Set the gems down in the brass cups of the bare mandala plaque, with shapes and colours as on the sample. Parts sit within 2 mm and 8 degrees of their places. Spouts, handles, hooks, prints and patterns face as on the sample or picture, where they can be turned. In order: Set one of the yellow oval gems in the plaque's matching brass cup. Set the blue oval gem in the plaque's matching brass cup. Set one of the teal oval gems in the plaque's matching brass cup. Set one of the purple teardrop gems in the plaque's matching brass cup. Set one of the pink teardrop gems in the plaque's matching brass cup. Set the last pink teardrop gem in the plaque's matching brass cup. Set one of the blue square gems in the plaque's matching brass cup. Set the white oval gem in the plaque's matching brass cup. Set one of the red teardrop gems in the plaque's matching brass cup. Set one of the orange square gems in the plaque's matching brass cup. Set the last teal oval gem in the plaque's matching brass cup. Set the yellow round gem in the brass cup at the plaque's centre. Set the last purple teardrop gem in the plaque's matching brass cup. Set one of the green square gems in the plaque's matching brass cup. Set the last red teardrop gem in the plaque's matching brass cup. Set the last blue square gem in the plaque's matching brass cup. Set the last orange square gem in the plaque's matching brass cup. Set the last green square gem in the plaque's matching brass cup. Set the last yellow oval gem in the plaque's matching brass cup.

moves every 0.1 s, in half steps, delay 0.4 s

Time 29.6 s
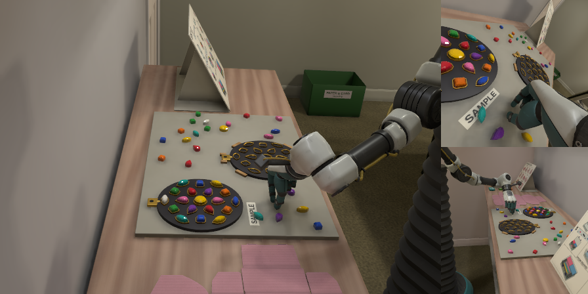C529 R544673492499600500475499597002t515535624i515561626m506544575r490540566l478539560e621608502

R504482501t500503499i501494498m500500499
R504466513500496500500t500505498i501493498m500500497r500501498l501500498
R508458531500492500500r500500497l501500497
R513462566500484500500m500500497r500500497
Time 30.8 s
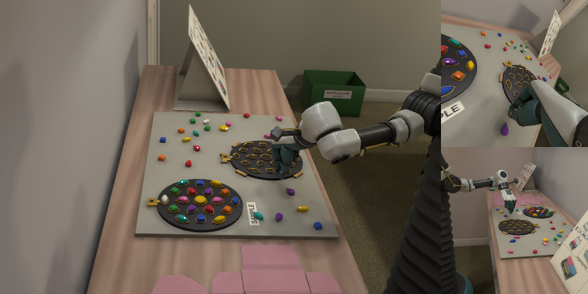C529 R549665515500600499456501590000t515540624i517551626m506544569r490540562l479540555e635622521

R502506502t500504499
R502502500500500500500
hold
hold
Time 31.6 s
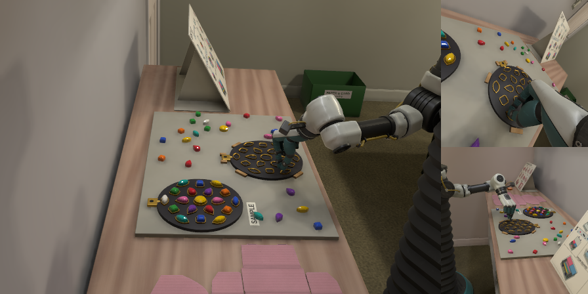C529 R551668528500600500446500584000t515539624i517551625m506544568r490541561l479540555e641625533

hold
Ri500497499
R501494496500496500500t500502499i500499500
R503488490500486500500t500495500i500506501m500500502r500500502l500500501
R504484482500472500500t500487500i499517501m500500505r500500503l500499503
R508484473500454500500t500485500i498521501m500500506r500501503
R509488463500438500500i498514499r500500502l501499503
R512492455500424500500r500500502l500500502
R511494451500416502500t500499500
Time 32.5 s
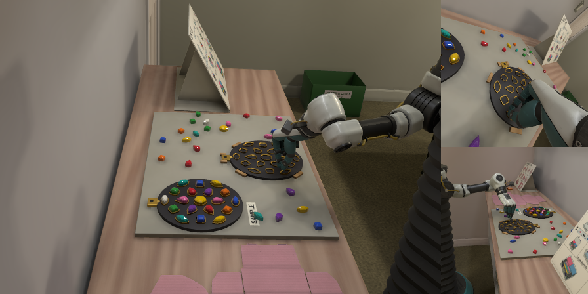C529 R551667527500600500441500581000t515537624i517553626m506544569r490541562l479540556e641625533

R511496451500414502500
R511496449500412502500
R511496449500414500500
R511496449498414500500
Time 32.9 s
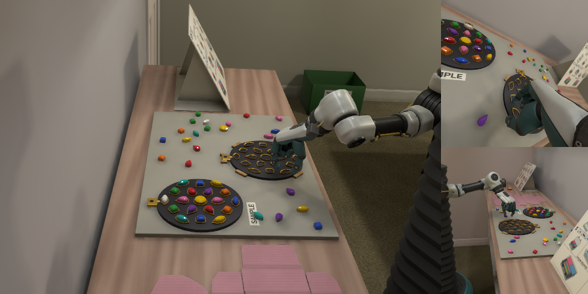C529 R553666519501600500412501548017t515524624i515570625m506544574r490541565l479539559e648626535

R511496449498412500500
R511496451498412500500
R511498451500412500500
R509496449500412500500
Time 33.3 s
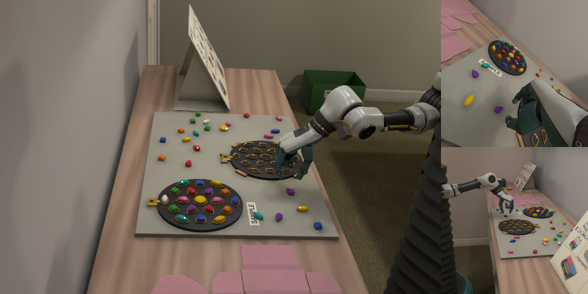C529 R555665510500600501400500491017t515525624i515570625m506544574r490541566l478539560e653627539

R511498449500412498500
R510496453498418498500
R509496461498430498500
R506496469498446498500t500501500
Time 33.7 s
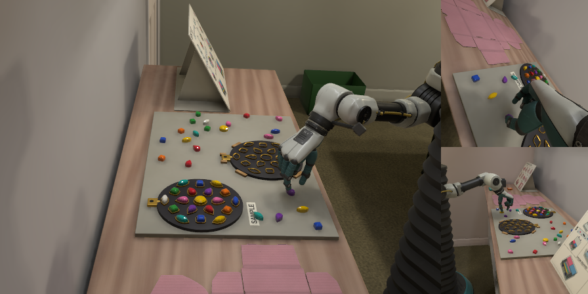C529 R557665500499600501423500436017t515525624i515570625m506544574r490541566l478539560e649626544

R505496478500464500500
R504498486500478500500
hold
R503498496500496498500
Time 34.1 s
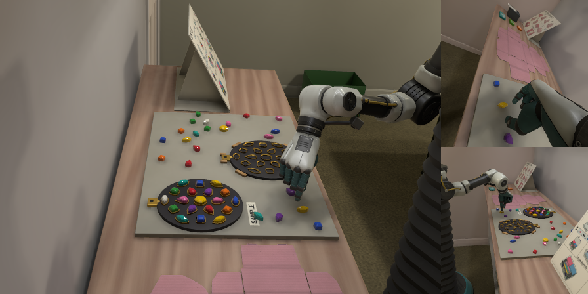C529 R558665491500600500465500406017t515525624i515570625m506544574r490541566l478539560e639624544

R502496498500498500500
hold
hold
R505506495500474500500
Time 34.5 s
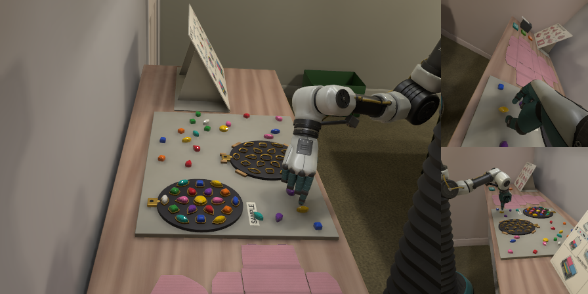C529 R559665489500600500478500402016t515525624i515570625m506544574r490541566l478539560e635623541

R508516489500450500500
R506522487500446500500
R504524488500460500500
R503518494500480500500
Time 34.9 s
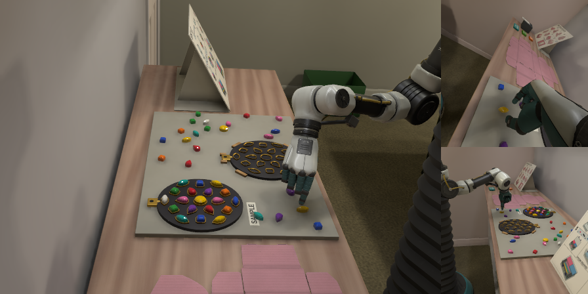C529 R559665489500600500480500402016t515525624i515570625m506544574r490541566l478539560e635623541

R504510499
hold
R502498498500500500500
R502498498
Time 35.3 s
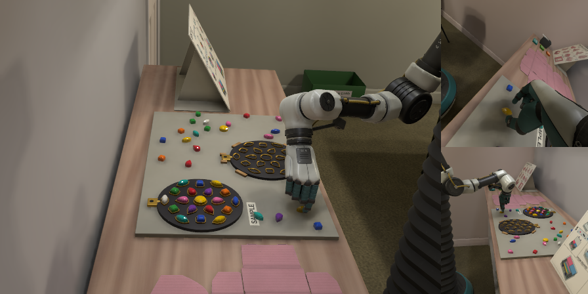C529 R560670487500600500512500401016t515525624i515570625m506544574r490541566l478539560e628621538

hold
hold
hold
R502500500
R502504500
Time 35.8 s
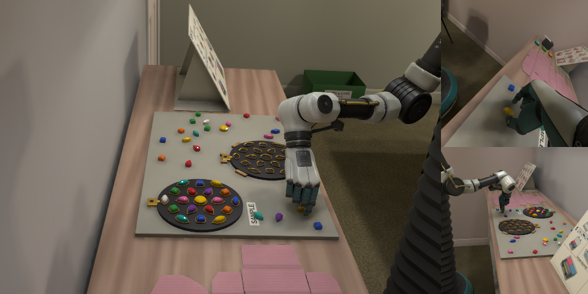C529 R560671487500600500513500401016t515525624i515570625m506544574r490541566l478539560e628621537

R502506500
R502504498
R502502498
R502502498
R502504500
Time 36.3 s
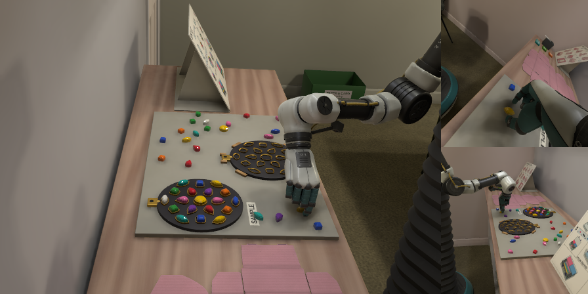C529 R560672487500600500513500401016t515525624i515570625m506544574r490541566l478539560e628621537

R502504500
R502496500t500501500
Rt500504500i500497500m500500498r500500498l501500498
Rm500500497r500500497
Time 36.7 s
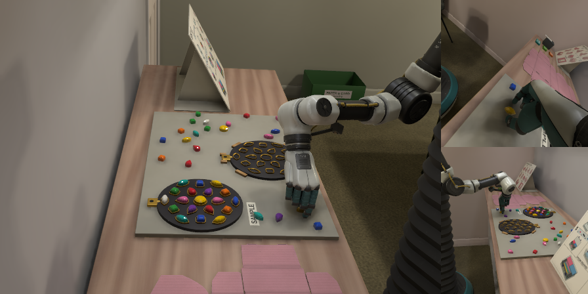C529 R560673487500600500513500401016t515525624i515570625m506544574r490541566l478539560e628621537

Ri500496499m500500497l501500497
R502498498t500502499i500496499m500500497r500500497
Rm500500497l500500498
Rt500496501i500503501m500500502r500499503l500500502
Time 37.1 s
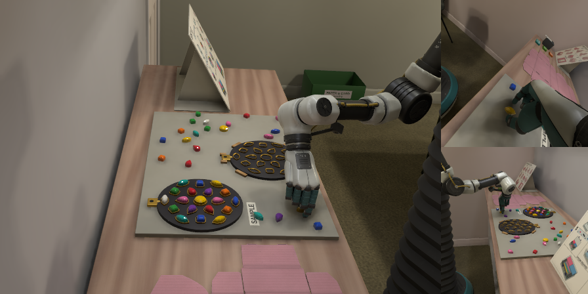C529 R560673487500600500513500401014t515527624i515568625m506544573r490541565l479539559e628621537

Rt500495501m500499504r500499503
Rt500502501i500499501m500500505r500500504l500500503
Rm500500502
R502500500t500505500i500496500
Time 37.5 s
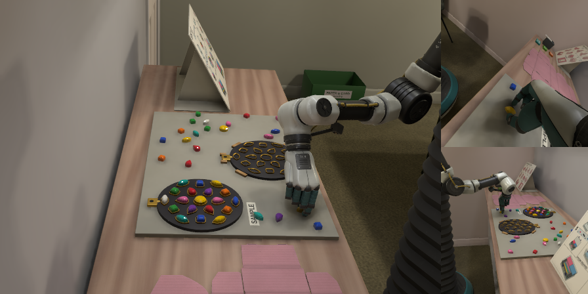C529 R560673487500600500513500401009t515530623i515564624m506544570r490541562l479539556e628621537

R502500500t500505500i500494500
R502500500502500500500t500505500i500494500
Ri501493500
Rt500504500i501491499
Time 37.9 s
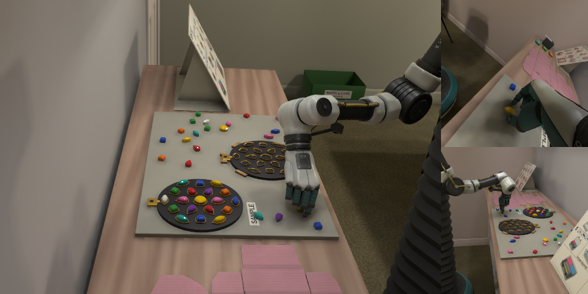C529 R560673487500600500513500401009t515530624i515566626m506543574r490540566l479539559e628621537

Rt500505500i501490499
Rt500501500i501493499
Rt500505498i501491497m500500499r500500499l500500499
R502500502m500500497r500500497l500500498
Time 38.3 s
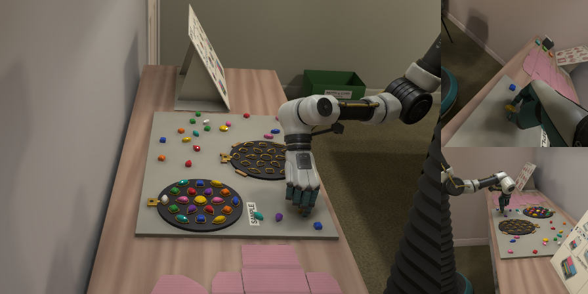C529 R560673486500600500513500401003t515535625i515563627m506543574r490540566l479539559e628621537

R502492502t500509497i501490497
R503480506t500508498m500500497r500500497l501500497
R501464520500504500500m500500497r500500497
R498456544500510500500
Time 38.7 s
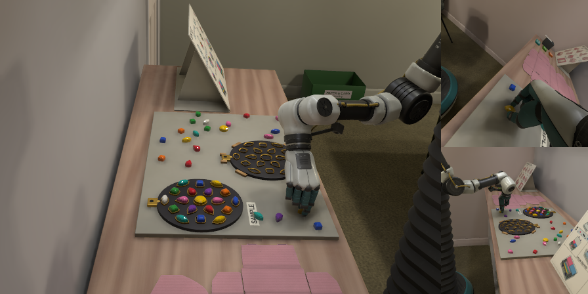C529 R560673487500600500513500401002t515535625i515560627m506543574r490540565l479539559e628621537

R493466582500518500500t501508498m500500498r499501498l500501499
R491480612500526500500
R489492630500530500500
R491494630500530500500
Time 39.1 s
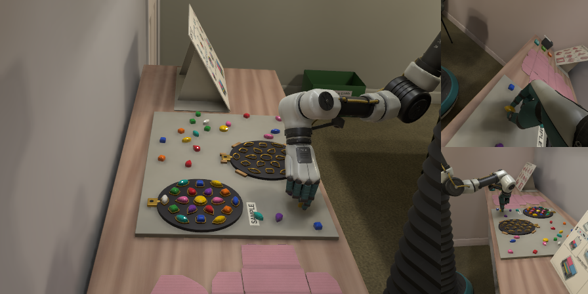C529 R560669490500600500511500401002t515535625i515559626m506544570r491540562l479539556e628621539

R491496626500528500500
R489496626500528500500
R489498626500528500500
R489498626500530500500
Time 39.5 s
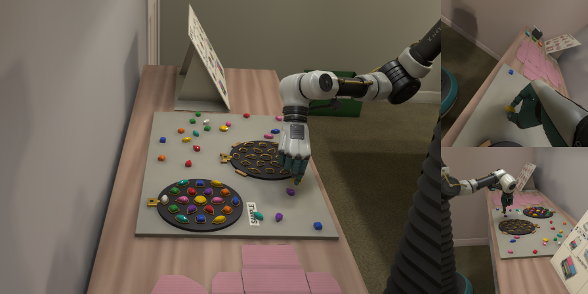C529 R558665512500600500494500400002t515535625i515559626m507544569r490541560l479540555e629618562

R489498628500530500500
R488498621502528500500
R488500605502524502500
R491504580502518502500
